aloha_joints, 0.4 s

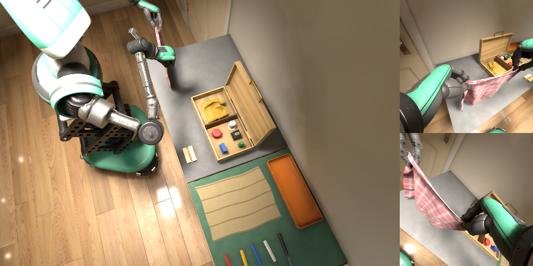R joints 74 42 -48 132 56 -106 58, 426 -91 266, 1 -1 -100, 98 19 1, 0, tips 15 40 124, 25 48 125, 6 46 124, -10 43 56, -22 42 51. L joints 78 79 -60 132 91 -48 56, 434 119 269, -10 -61 -78, -98 18 -1, 0, tips 18 -54 122, 25 -63 125, 7 -56 123, -10 -43 56, -22 -42 51. Torso joints 231. Base. Camera 311 -826 1230, 13 35 -93, 94 -34 0
[1.354, 1.385, -1.047, 2.299, 1.595, -0.844, 0.969, 0.00, 0.018, -0.054, 0.122, 0.025, -0.063, 0.125, 0.007, -0.056, 0.123, -0.010, -0.043, 0.056, -0.022, -0.042, 0.051, 1.292, 0.735, -0.830, 2.311, 0.984, -1.842, 1.013, 0.00, 0.015, 0.040, 0.124, 0.025, 0.048, 0.125, 0.006, 0.046, 0.124, -0.010, 0.043, 0.056, -0.022, 0.042, 0.051, 0.231, 0.000, 0.000, 0.000]

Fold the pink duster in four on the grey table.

[1.355, 1.386, -1.047, 2.299, 1.596, -0.843, 0.968, 0.00, 0.020, -0.080, 0.107, 0.021, -0.046, 0.119, 0.006, -0.043, 0.117, -0.010, -0.042, 0.056, -0.021, -0.041, 0.051, 1.292, 0.736, -0.830, 2.312, 0.984, -1.842, 1.013, 0.00, 0.020, 0.075, 0.106, 0.018, 0.032, 0.117, 0.004, 0.030, 0.115, -0.010, 0.043, 0.056, -0.022, 0.042, 0.051, 0.231, 0.000, 0.000, 0.000]
